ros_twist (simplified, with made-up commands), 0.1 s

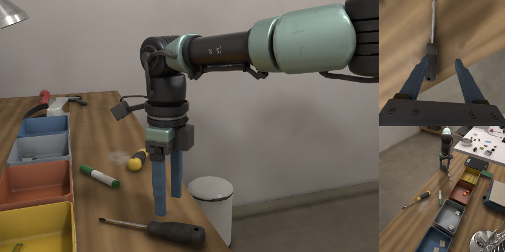R 478 -106 960, 0 0 -100, -64 -76 0, 54. Camera 619 420 1262, -31 -90 -30, -95 32 0

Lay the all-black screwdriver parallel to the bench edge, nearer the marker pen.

twist: {linear: {x: -0.015, y: 0.114, z: -0.045}, angular: {x: 0.00, y: 0.00, z: 0.00}}
gripper: {position: 0.054}
